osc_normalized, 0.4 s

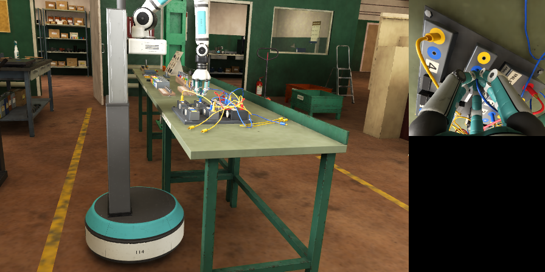R 365 -100 956, 0 0 -100, 88 -48 0, 3, tips 0 -10 147, 9 -3 146, 6 7 147, -5 7 147, -9 -3 147. Base. Camera -137 -2013 1259, 26 93 -26, 97 -26 4

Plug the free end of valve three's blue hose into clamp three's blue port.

[0.000, 0.000, 0.000, 0.000, 0.000, 0.000, 0.81, 0.000, -0.069, 0.009, 0.083, -0.030, 0.032, 0.046, 0.068, 0.033, -0.038, 0.077, 0.029, -0.098, -0.031, 0.039, 0.000, 0.000, 0.000]
